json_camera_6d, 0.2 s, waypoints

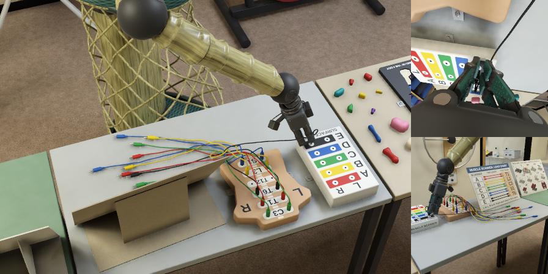R 302 -1 1843, 37 58 72, -15 -73 67, 11. Camera 1464, -2 -67 -74
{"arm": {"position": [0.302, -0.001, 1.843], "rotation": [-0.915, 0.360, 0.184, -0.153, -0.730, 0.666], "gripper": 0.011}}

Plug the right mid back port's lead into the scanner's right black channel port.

{"arm": {"position": [0.302, 0.003, 1.846], "rotation": [-0.915, 0.359, 0.182, -0.154, -0.731, 0.665], "gripper": 0.000}}
